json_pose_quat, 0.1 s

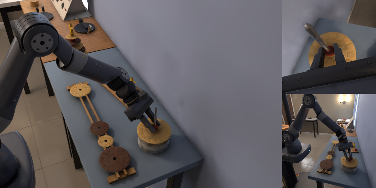R 620 -79 967, 40 -59 -70, -83 -56 -1, 26. Base. Camera 239 -704 1745, 35 68 -65, 90 -43 3
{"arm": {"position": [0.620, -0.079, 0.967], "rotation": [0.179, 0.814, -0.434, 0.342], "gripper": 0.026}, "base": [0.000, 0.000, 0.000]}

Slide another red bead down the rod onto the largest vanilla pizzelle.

{"arm": {"position": [0.620, -0.079, 0.963], "rotation": [0.178, 0.814, -0.434, 0.342], "gripper": 0.020}}
